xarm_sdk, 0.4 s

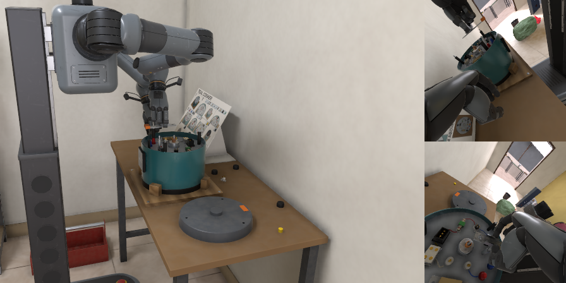R 313 69 246, 0 0 -100, -23 -97 0, 5, tips 17 31 107, 25 59 109, 6 45 64, -14 43 56. L 328 330 134, 0 0 -100, -17 99 0, 22, tips 17 -28 123, 25 -66 124, 6 -66 124, -13 -41 67. Base. Camera -54 -1300 682, 37 87 -33, 93 -37 5
right.set_servo_cartesian([313.4, 69.5, 245.8, -179.8, -0.1, -13.4])
right.set_gripper_position(43)
right.move_thumb(16.7, 30.8, 107.1)
right.move_index(25.1, 59.4, 109.3)
right.move_middle(5.6, 45.0, 63.6)
right.move_ring(-13.5, 42.6, 56.5)
left.set_servo_cartesian([328.2, 330.2, 133.8, 180.0, 0.3, -170.4])
left.set_gripper_position(196)
left.move_thumb(16.8, -27.5, 123.0)
left.move_index(25.3, -66.2, 124.4)
left.move_middle(5.6, -66.1, 124.1)
left.move_ring(-13.1, -40.5, 66.6)
base.move(0.0, 0.0, 0.0)

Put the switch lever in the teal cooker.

right.set_servo_cartesian([316.6, 69.3, 244.7, -179.8, 0.2, -13.4])
right.set_gripper_position(0)
right.move_thumb(18.8, 41.6, 102.6)
right.move_index(24.1, 47.4, 102.3)
right.move_middle(5.6, 45.0, 63.5)
right.move_ring(-13.3, 41.8, 56.9)
left.set_servo_cartesian([330.7, 330.2, 132.8, 179.9, 0.0, -170.4])
left.set_gripper_position(198)
left.move_thumb(16.9, -27.9, 123.1)
left.move_index(25.2, -66.4, 124.0)
left.move_middle(5.6, -66.2, 124.1)
left.move_ring(-13.2, -40.5, 66.7)
base.move(1.5, 0.0, -0.1)
